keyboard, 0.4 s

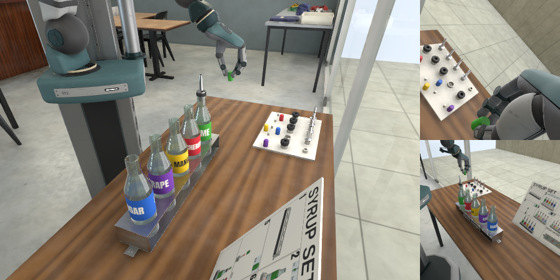R 58 231 738, 1 100 0, 99 -1 -16, 8, tips 15 35 124, 24 59 125, 6 58 125. Base. Camera 506, 0 54 84, 100 1 0

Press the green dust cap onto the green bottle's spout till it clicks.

> a67 r42 s21 e4 x8
